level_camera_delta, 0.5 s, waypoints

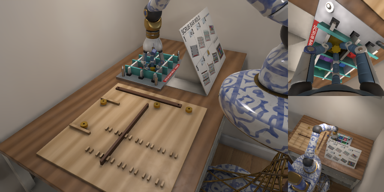R 34 463 873, 0 100 -1, -88 1 48, 25, tips 0 -20 147, 17 10 146, -19 11 146. Base. Camera 522, -1 59 81, 100 2 0

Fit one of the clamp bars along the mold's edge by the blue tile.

R500497500500500500506t500497500i503501500m497501500 B500500500
